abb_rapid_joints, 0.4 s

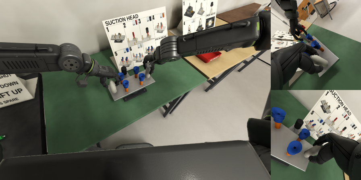R joints 118 39 -126 120 63 -48 73, 499 -99 121, -1 -1 -100, 94 35 -2, 33, tips 13 17 104, 20 62 105, 5 62 105, -8 34 53, -18 33 49. L joints 114 51 -120 126 96 -37 -1, 413 91 121, 0 2 -100, -32 95 2, 33, tips 13 -17 104, 20 -62 105, 5 -62 106, -8 -33 53, -17 -32 48. Torso joints 703. Base. Camera 123 -4 510, 54 -4 -84, -7 -100 0
T_ROB_R: MoveAbsJ [118.0,39.5,-125.6,120.1,62.8,-47.9,73.1], vmax, fine, tool0;
T_ROB_R: g_MoveTo 32.6;
T_ROB_R: Set_thumb [13.0,16.8,104.3];
T_ROB_R: Set_index [20.1,61.7,105.1];
T_ROB_R: Set_middle [5.5,62.4,105.3];
T_ROB_R: Set_ring [-8.3,34.2,53.0];
T_ROB_R: Set_little [-18.0,33.0,48.6];
T_ROB_L: MoveAbsJ [113.7,51.4,-120.0,126.1,96.0,-37.0,-1.5], vmax, fine, tool0;
T_ROB_L: g_MoveTo 32.6;
T_ROB_L: Set_thumb [13.5,-17.0,104.2];
T_ROB_L: Set_index [20.3,-62.2,104.8];
T_ROB_L: Set_middle [4.8,-62.2,105.6];
T_ROB_L: Set_ring [-7.8,-33.0,53.5];
T_ROB_L: Set_little [-17.3,-32.0,48.2];
Set_torso [703.0];
Set_base [0.0,0.0,0.0];

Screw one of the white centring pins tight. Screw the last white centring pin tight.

T_ROB_R: MoveAbsJ [106.2,46.6,-113.4,106.3,107.3,-40.2,-16.1], vmax, fine, tool0;
T_ROB_R: g_MoveTo 33.2;
T_ROB_R: Set_thumb [12.8,17.2,104.3];
T_ROB_R: Set_index [20.1,62.3,105.1];
T_ROB_R: Set_middle [5.5,62.5,105.2];
T_ROB_R: Set_ring [-8.3,34.3,55.3];
T_ROB_R: Set_little [-18.0,33.0,49.6];
T_ROB_L: MoveAbsJ [108.6,47.5,-112.7,138.2,54.5,-62.4,77.9], vmax, fine, tool0;
T_ROB_L: g_MoveTo 33.5;
T_ROB_L: Set_thumb [12.4,-16.0,104.2];
T_ROB_L: Set_index [20.3,-62.1,104.8];
T_ROB_L: Set_middle [4.8,-61.6,105.5];
T_ROB_L: Set_ring [-7.8,-33.1,54.7];
T_ROB_L: Set_little [-17.3,-32.9,49.7];
